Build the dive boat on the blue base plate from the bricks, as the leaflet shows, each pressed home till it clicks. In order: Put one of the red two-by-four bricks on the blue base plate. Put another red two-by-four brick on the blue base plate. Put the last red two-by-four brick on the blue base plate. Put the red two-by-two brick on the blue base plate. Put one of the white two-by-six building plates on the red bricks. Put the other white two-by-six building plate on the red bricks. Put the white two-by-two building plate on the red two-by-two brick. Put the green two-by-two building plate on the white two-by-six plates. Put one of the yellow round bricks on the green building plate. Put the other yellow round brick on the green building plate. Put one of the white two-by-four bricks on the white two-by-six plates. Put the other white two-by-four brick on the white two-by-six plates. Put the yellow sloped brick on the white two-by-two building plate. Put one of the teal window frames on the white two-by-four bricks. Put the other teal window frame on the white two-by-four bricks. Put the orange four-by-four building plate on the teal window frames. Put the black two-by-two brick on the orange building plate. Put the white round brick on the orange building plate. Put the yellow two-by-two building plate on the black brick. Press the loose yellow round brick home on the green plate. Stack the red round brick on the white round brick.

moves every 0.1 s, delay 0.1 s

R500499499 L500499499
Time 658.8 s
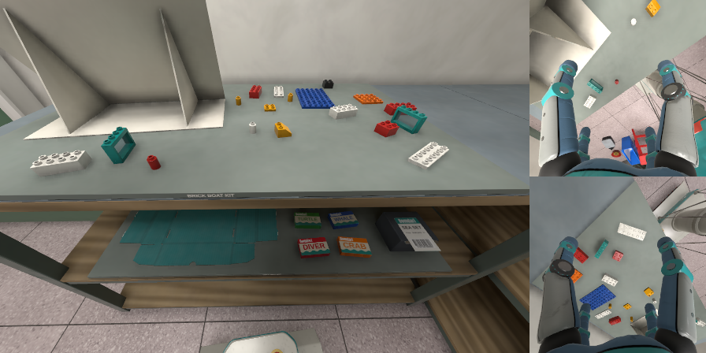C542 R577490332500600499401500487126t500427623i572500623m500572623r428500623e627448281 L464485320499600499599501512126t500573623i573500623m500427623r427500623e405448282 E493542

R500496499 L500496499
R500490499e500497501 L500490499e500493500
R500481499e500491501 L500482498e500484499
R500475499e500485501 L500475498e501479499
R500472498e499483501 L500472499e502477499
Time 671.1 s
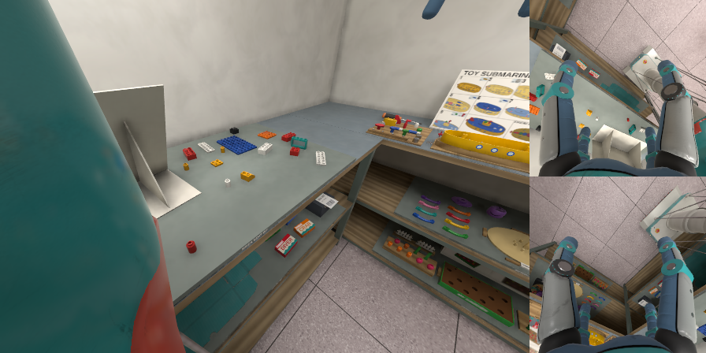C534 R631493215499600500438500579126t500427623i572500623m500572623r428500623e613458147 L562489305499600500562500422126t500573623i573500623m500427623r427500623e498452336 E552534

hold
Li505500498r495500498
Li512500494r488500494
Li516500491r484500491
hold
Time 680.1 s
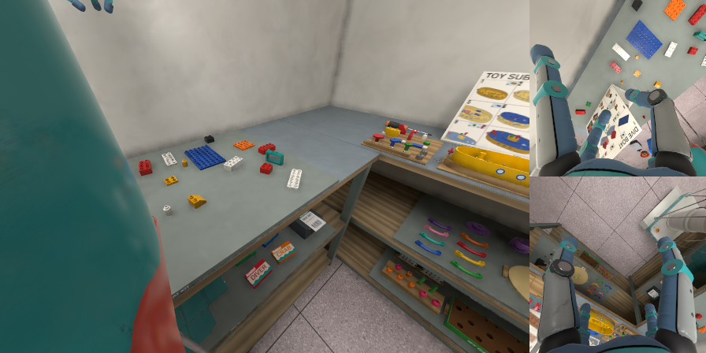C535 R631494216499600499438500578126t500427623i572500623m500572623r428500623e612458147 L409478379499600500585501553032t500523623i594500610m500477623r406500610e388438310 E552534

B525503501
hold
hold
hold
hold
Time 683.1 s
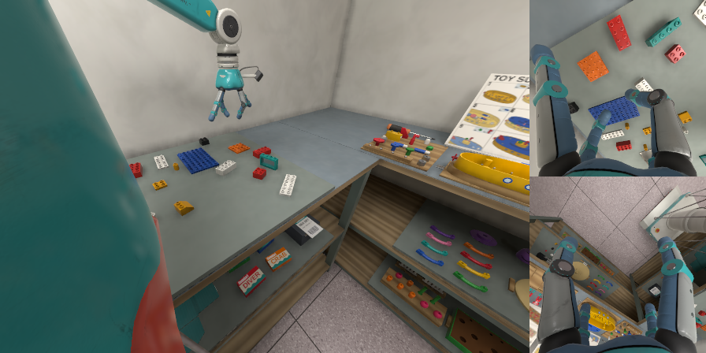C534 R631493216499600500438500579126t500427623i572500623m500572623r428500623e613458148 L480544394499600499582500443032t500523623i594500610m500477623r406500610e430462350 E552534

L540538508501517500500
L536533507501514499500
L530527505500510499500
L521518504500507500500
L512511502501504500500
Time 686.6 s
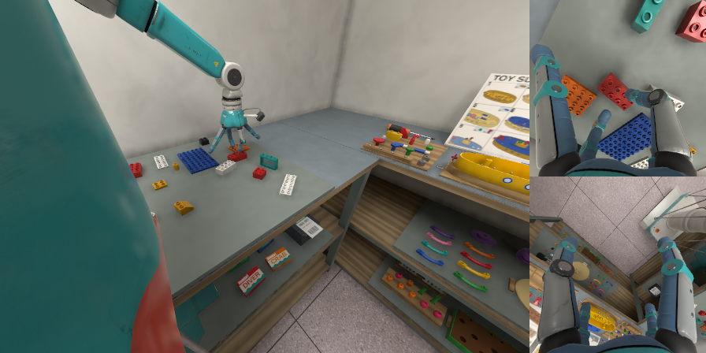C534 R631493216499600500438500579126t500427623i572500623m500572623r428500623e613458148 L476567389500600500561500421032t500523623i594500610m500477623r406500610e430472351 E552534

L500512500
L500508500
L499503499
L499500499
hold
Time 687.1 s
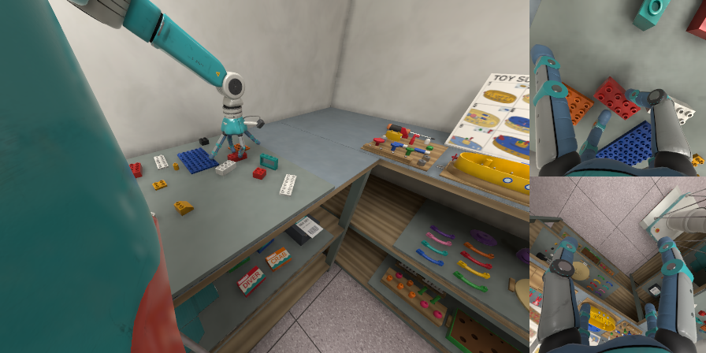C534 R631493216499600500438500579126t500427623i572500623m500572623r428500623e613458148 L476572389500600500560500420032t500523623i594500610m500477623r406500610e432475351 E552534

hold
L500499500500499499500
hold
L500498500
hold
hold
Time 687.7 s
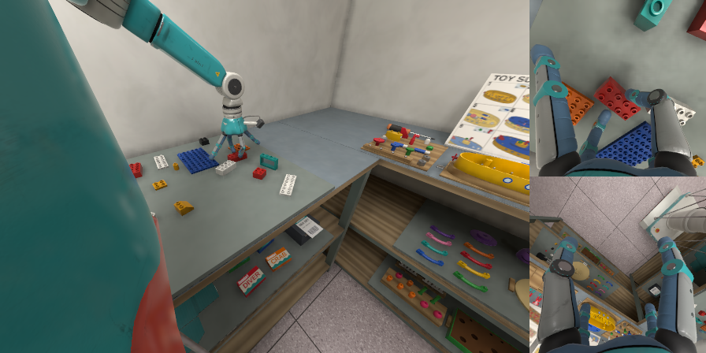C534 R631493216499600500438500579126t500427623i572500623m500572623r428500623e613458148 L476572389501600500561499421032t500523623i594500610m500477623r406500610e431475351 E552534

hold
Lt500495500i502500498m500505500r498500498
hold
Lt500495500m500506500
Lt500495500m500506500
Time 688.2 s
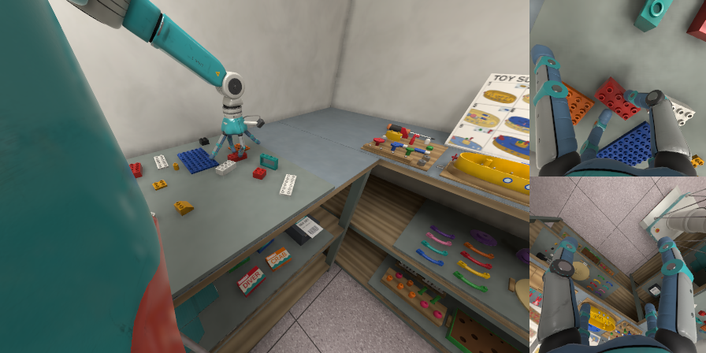C534 R631493216499600500438500579126t500427623i572500623m500572623r428500623e613458148 L476572389501600500561499421024t500519623i594500610m500481623r406500611e431475351 E552534

Lt500499499m500502499
Lt500496498i501500499m500507497r499500499
Lt500492497i498500501m500512495r502500501
Li496500504m500511495r504500504
Li495500504r505500504
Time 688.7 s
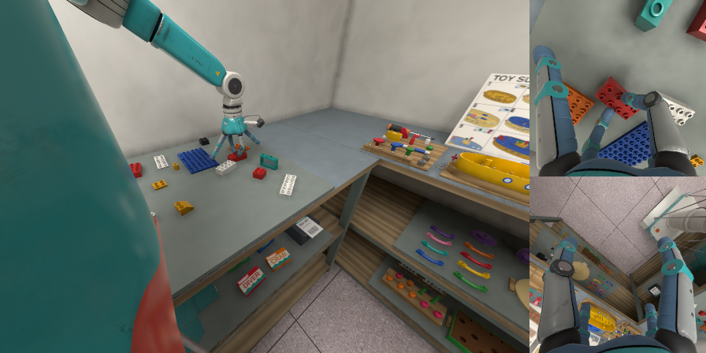C534 R631493216499600500438500579126t500427623i572500623m500572623r428500623e613458148 L476571389501600500561499421018t500516623i593500612m500484623r407500612e431475351 E552534

Lt500493497i496500503r504500503
Li496500503r504500503
hold
L499497500
L499491500
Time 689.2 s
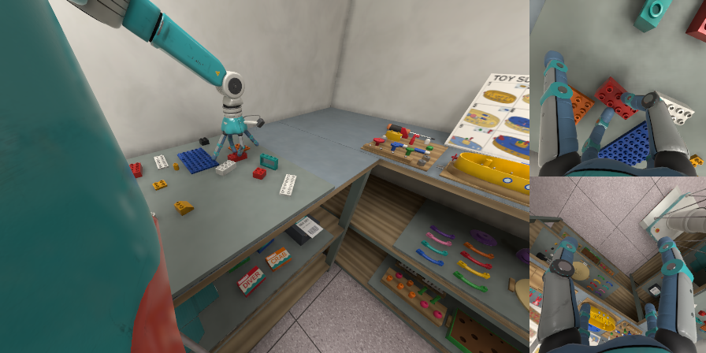C534 R631493216499600500438500579126t500427623i572500623m500572623r428500623e613458148 L476571389501600500561499421018t500515623i586500617m500484623r414500617e431474351 E552534

L495484500500494500500
L487479501500483500500
L479480503500474500500
L474486504500470500500
L472493504500468500500
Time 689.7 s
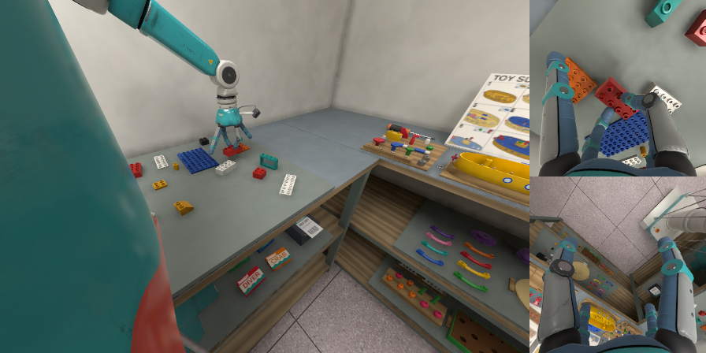C534 R631493216499600500438500579126t500427623i572500623m500572623r428500623e613458148 L470563390500600500580500441018t500515623i586500617m500484623r414500617e425468349 E552534

L473496503500468500500e488491495
L475497503500469500500e491492496
L476498504500469499500e492493496
L475499504500468500500
L474499504500468500500
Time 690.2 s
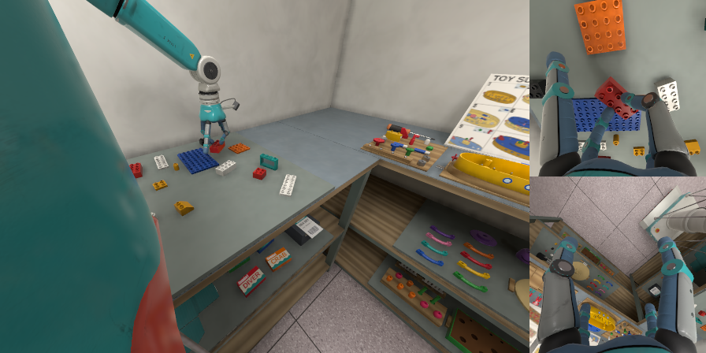C534 R631493216499600500438500578126t500427623i572500623m500572623r428500623e613458148 L458562392500600500599500490018t500515623i586500617m500484623r414500617e420465347 E552534

L472499504500468500500
L472499504500469500500
L472500503500471500500
L473502503500474500500
L479505503500481500500
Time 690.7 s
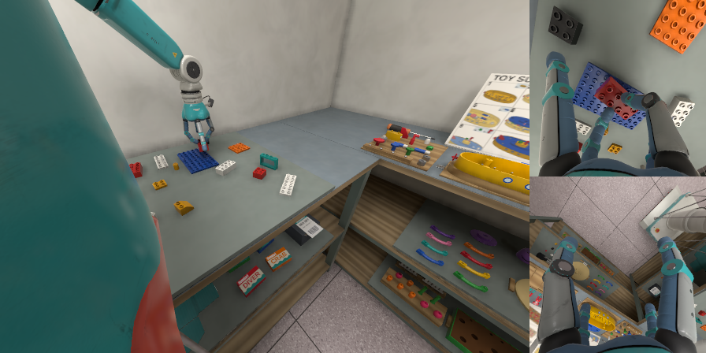C534 R631493216499600500438500579126t500427623i572500623m500572623r428500623e613458148 L444562394500600500589500546018t500515623i586500617m500484623r414500617e416463345 E552534

L489509502500491500500
L497509500
L500504499501500500500
hold
hold
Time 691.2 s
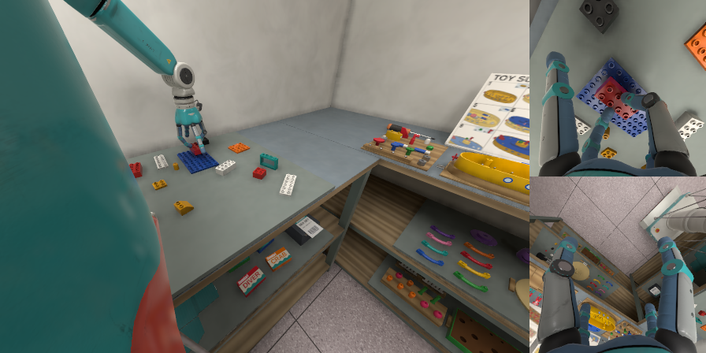C534 R631493216499600500438500579126t500427623i572500623m500572623r428500623e613458148 L438566395500600500579500561018t500515623i586500617m500484623r415500617e415465345 E552534

hold
L501502501
L502504502499500500500
L502504501
L500502500
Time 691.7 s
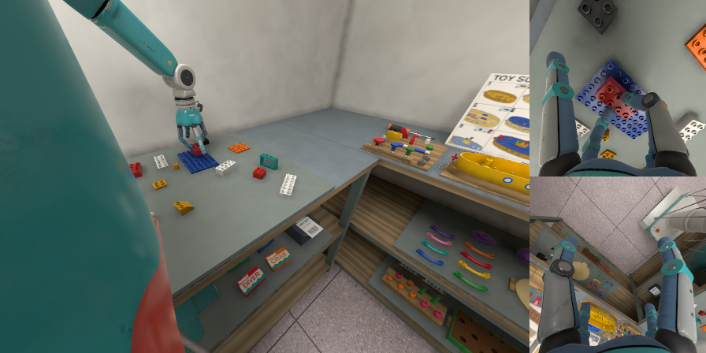C534 R631493216499600500438500579126t500427623i572500623m500572623r428500623e613458148 L438567396500600500579500561018t500515623i586500617m500484623r415500617e416466346 E552534

L499501500
L499501500
L500502499
hold
L500501499
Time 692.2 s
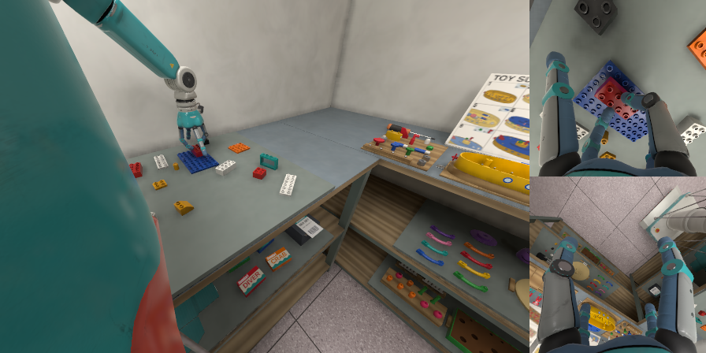C534 R631493216499600500438500579126t500427623i572500623m500572623r428500623e613458148 L439569396500600499579501561018t500515623i586500617m500484623r415500617e417467346 E552534

hold
hold
L500498500
L500496500
hold
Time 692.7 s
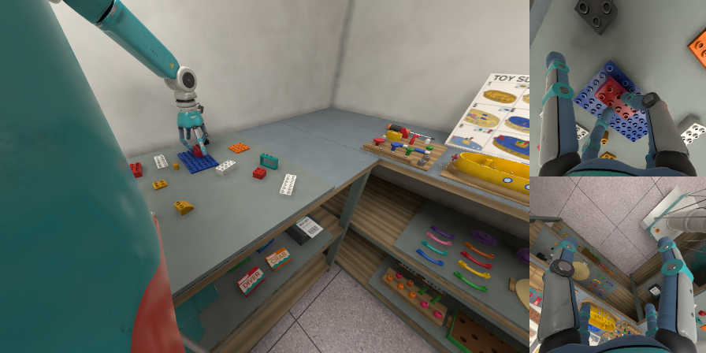C534 R631493216499600500438500579126t500427623i572500623m500572623r428500623e613458148 L439569396500600499579501561018t500515623i586500617m500484623r415500617e417467346 E552534

hold
hold
hold
L499499499501500500500
L498500498
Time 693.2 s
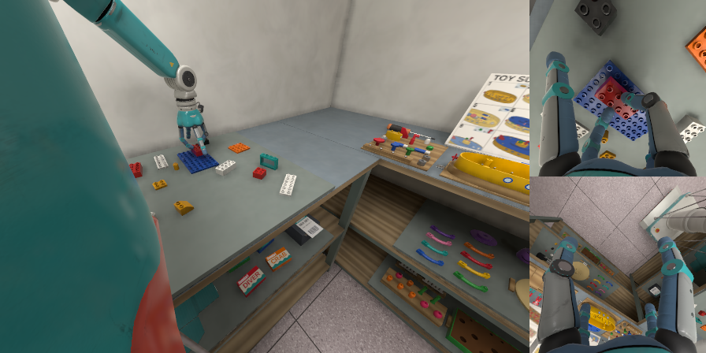C534 R631493216499600500438500579126t500427623i572500623m500572623r428500623e613458148 L439568396500600499579501561018t500515623i586500617m500484623r415500617e417467346 E552534

L498501499501500499500
L499502500
L500501500
hold
L500501500
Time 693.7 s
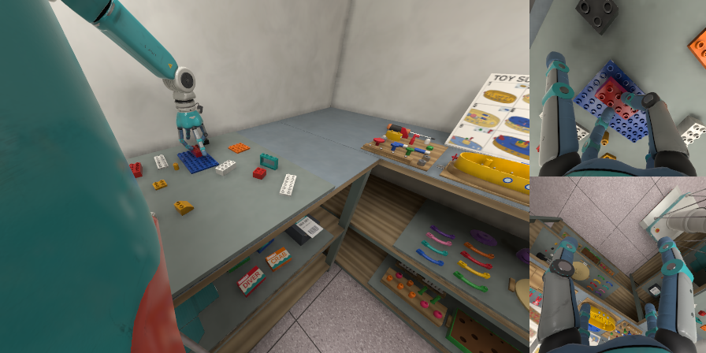C534 R631493216499600500438500579126t500427623i572500623m500572623r428500623e613458148 L438569396500600501579499561018t500515623i586500617m500484623r415500617e416467346 E552534

hold
hold
L500503500t500488494m500518491
L500506499t500482489m500526483r499500499
L500508499t500480488m500529482r500500499
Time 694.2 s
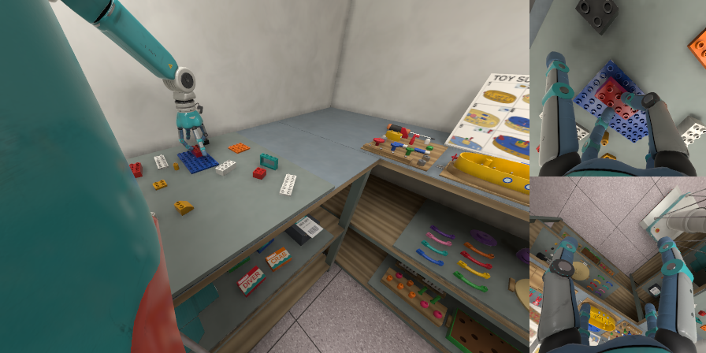C534 R631493216499600500438500579126t500427623i572500623m500572623r428500623e613458148 L438569396500600501579499561018t500515623i586500617m500484623r414500617e416467346 E552534

L500511500m500529481
L500513500i499500500r499500500
L500514499
L500513500
Li496500502r499500499
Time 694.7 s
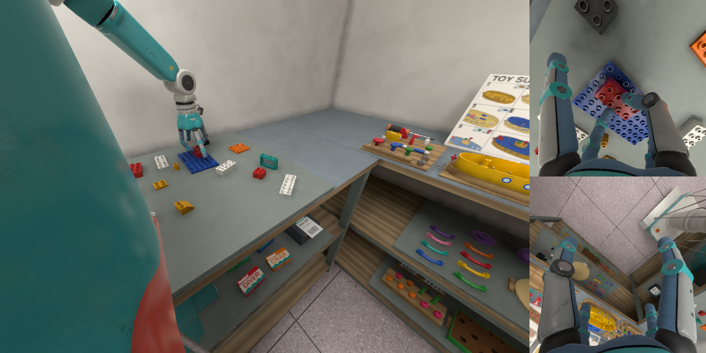C534 R631493216499600500438500579126t500427623i572500623m500572623r428500623e613458148 L438570396500600501579499561018t500515623i584500618m500484623r416500618e417468347 E552534

Li494500503r501500501
hold
Li495500502r503500501
Li496500502r500500499
Lr499500500
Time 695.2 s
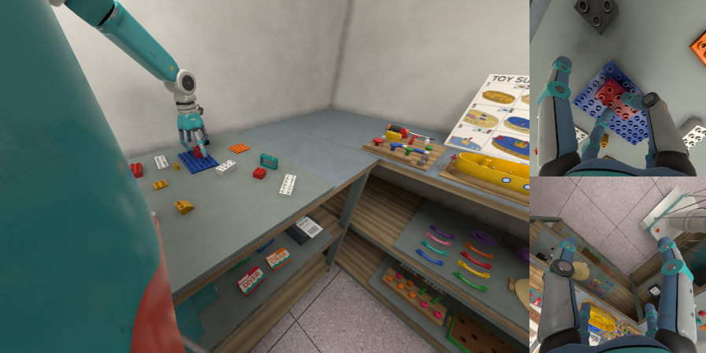C534 R631493216499600500438500579126t500427623i572500623m500572623r428500623e613458148 L438570396500600501579499561018t500515623i578500620m500483623r417500619e417468347 E552534

L500509500r503500502
L500506500
L500502500r503500502
L500498500t500481488m500529482
Lt500486491i505500497m500522487r495500497
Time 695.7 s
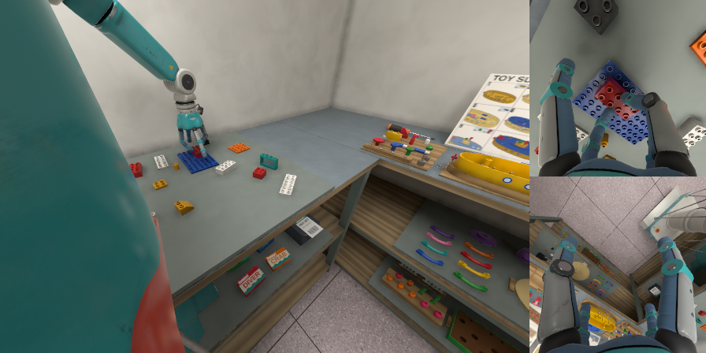C534 R631493216499600500438500579126t500427623i572500623m500572623r428500623e613458148 L438570396500600501579499561018t500515623i576500622m500484623r420500620e416467346 E552534

L500498499t500495497i513500493m500509496r493500495
L500498499t500503500i516500491m500499500r487500490
Lt500504500i513500491m500497500r489500492
Li509500493r490500492
L499498500i507500494
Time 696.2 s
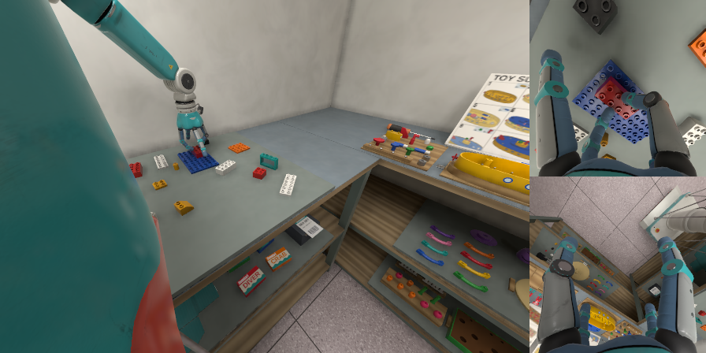C534 R631493216499600500438500579126t500427623i572500623m500572623r428500623e613458148 L438570396500600501579499561020t500517623i590500614m500484623r409500613e416467346 E552534

L499493500
L498488499t500504500i502500498m500496500
L495483495500501500500
L488482491
L476487482500502500500
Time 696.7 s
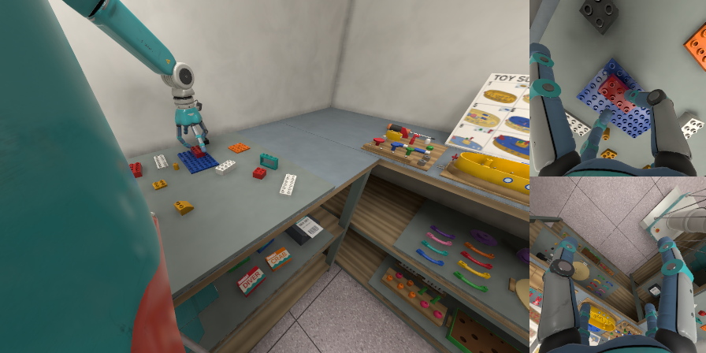C534 R631493216499600500438500579126t500427623i572500623m500572623r428500623e613458148 L437564394500600501580499560030t500523623i596500609m500478623r404500608e413462343 E552534

L465495474500503501500
L457500468500504501500
L454502465500505500500
L453502465499505500500
L454502466499505500500
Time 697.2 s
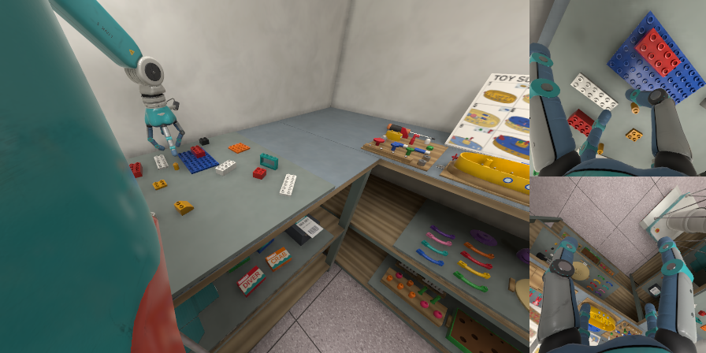C534 R631493216499600500438500579126t500427623i572500623m500572623r428500623e613458148 L417563379500600501584500555032t500523623i596500608m500477623r404500608e403452335 E552534

L459502470500504500500
L466501475500503500500
L477500483
L486500490500501500500
L493500495
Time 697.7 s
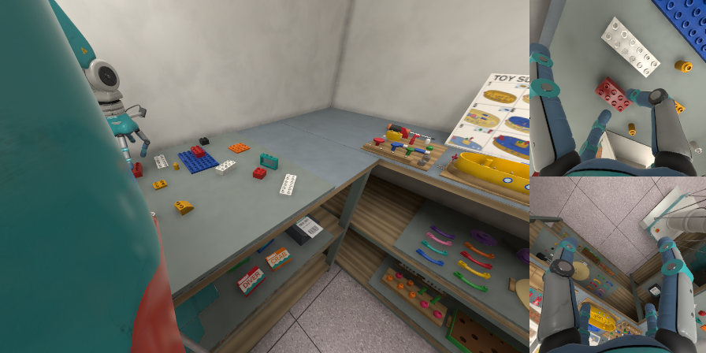C534 R631493216499600500438500579126t500427623i572500623m500572623r428500623e613458148 L400564367500600500586500551032t500523623i596500608m500477623r404500608e400447331 E552534

hold
hold
hold
L501502499
L501506499499500500500
L500512499
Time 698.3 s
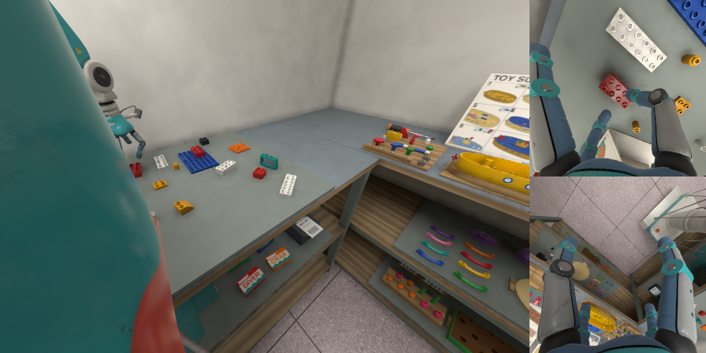C534 R631493216499600500438500578126t500427623i572500623m500572623r428500623e613458148 L398565365500600501587500550032t500523623i596500608m500477623r404500608e400447330 E552534

L499515499
L500513500
L500508500
hold
L499500500
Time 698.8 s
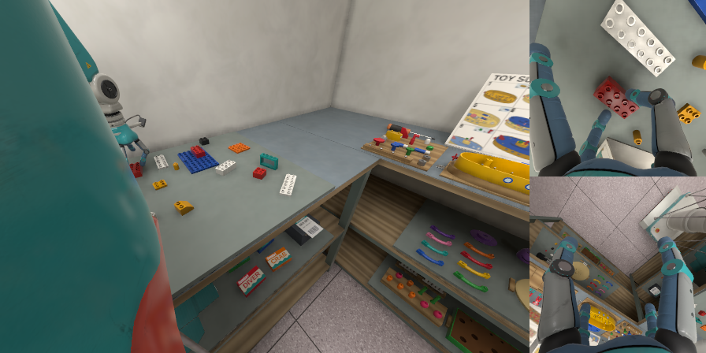C534 R631493216499600500438500579126t500427623i572500623m500572623r428500623e613458148 L398571365500600500586500550032t500523623i596500608m500477623r404500608e401452333 E552534

hold
hold
Lt500497500m500504500
Lt500490500
Lm500505500
Lt500496500m500505500
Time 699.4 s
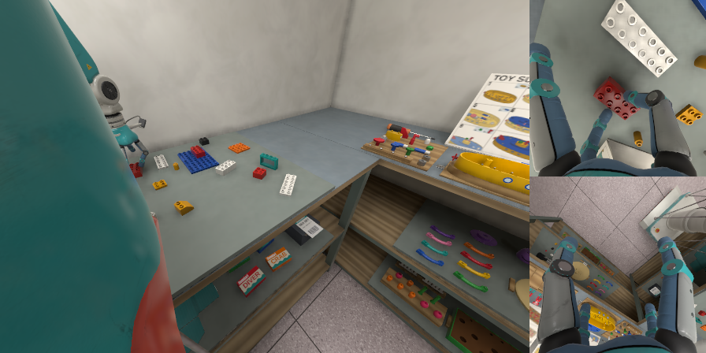C534 R631493216499600500438500579126t500427623i572500623m500572623r428500623e613458148 L398572365500600500586500550024t500518623i596500608m500480623r404500608e401452334 E552534

Lt500498500m500501500
Lt500496499i499500501m500506498r501500501
Lt500493497i497500503m500511495r504500503
Li495500504r505500504
Li495500504r505500504
Li495500504r505500504
Li495500504r505500504
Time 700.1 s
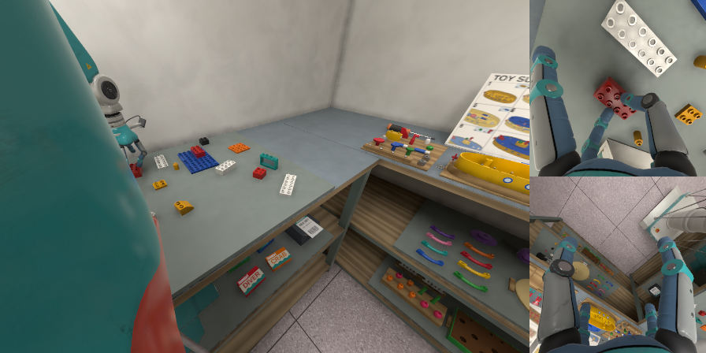C534 R631493216499600500438500579126t500427623i572500623m500572623r428500623e613458148 L398571365500600500586500550018t500514623i591500612m500482623r409500612e401452334 E552534

Li494500504r506500504
L500499499i494500504r506500504
L500495499i494500504r506500504
L500488500i494500503r506500503
L504478504500499500500i494500503r506500503
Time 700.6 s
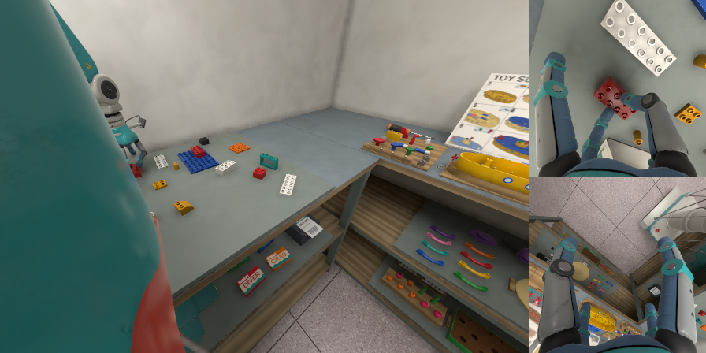C534 R631493216499600500438500579126t500427623i572500623m500572623r428500623e613458148 L398571365500600499587500550018t500514623i584500617m500483623r416500617e401452333 E552534

L510473507500498500500i495500503r506500503
L520474515500496500500i495500502
L530480522500496500500
L539488529500495500500
L544494533500494500500
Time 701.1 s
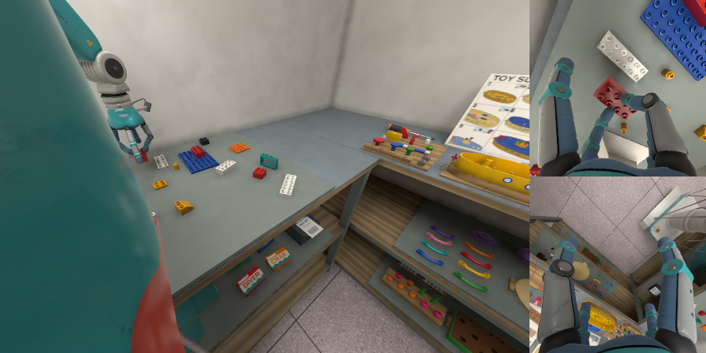C534 R631493216499600500438500579126t500427623i572500623m500572623r428500623e613458148 L407559371500600500584500554018t500514623i576500621m500483623r423500621e401446331 E552534

L544497533500494500500
L542499531500495499500
L533502524501496499500e516516516
L523504517e514513513
L513507510501499500500
